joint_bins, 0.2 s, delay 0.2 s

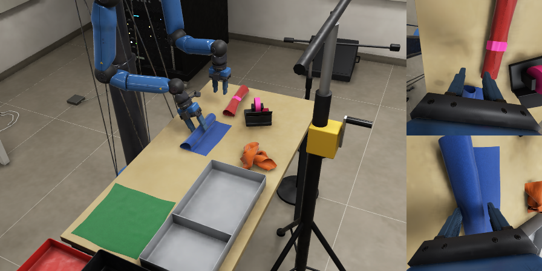R joints -18 -19 105 -9 -60 111, 401 -144 34, 45 0 -89, 89 0 45, 60. L joints -21 -1 106 0 -105 -68, 400 89 106, -1 0 -100, 100 0 -1, 40. Torso joints 844. Base. Camera 1190 -1476 1165, -40 69 -60, 89 46 -6

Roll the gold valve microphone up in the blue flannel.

128 128 128 128 128 128 135 128 128 128 128 128 128 109 128 128 128 128
